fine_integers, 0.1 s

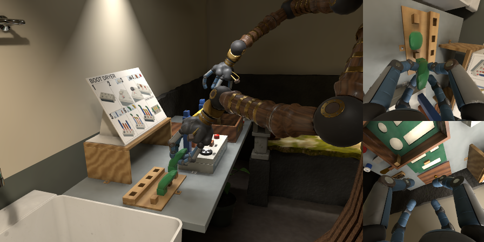R 680 -457 269, 51 -18 -84, 85 21 48, 70, tips 0 -45 178, 45 0 179, 0 44 179, -45 0 179. L 701 209 132, 57 -4 -82, 62 67 41, 32, tips 0 26 178, 27 -1 178, 1 -26 178, -27 1 178. Base. Camera 416 1149 555, 27 -92 -28, -96 -27 -3
68016,-45741,26868,16720,19755,2714,6980,0,-4490,17841,4500,-31,17883,7,4450,17860,-4501,1,17878,70099,20912,13194,10494,23278,2860,3240,0,2585,17787,2704,-101,17802,89,-2616,17759,-2660,113,17821,0,0,0

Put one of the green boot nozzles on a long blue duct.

68023,-45758,26857,16724,19759,2715,6967,0,-4499,17840,4511,-31,17877,7,4461,17855,-4510,1,17872,67184,18022,16518,10515,23383,2759,1743,0,1384,17187,804,199,16802,-111,-1016,16959,-760,-187,16821,12,2,-2
